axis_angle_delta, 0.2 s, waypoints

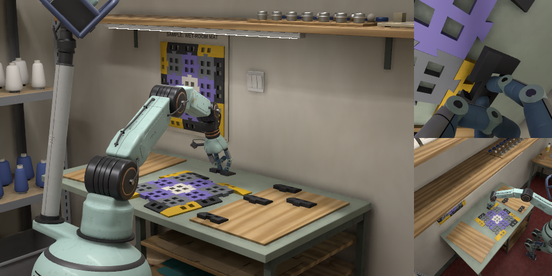R 668 210 72, 29 -3 -96, 95 -10 29, 23, tips 0 29 103, 13 6 147, -14 7 147. Base. Camera -1079 -1336 749, 71 66 -23, 68 -73 0

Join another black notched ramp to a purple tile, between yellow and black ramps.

position: -0.2 3.5 -1.1; rotation: 0.45 -0.37 -0.81 0.6; gripper: 0.8; thumb: 0.0 0.0 -0.1; index: -1.4 -0.2 -0.6; middle: 1.2 -0.1 -0.5
base: 0.0 0.0 0.0
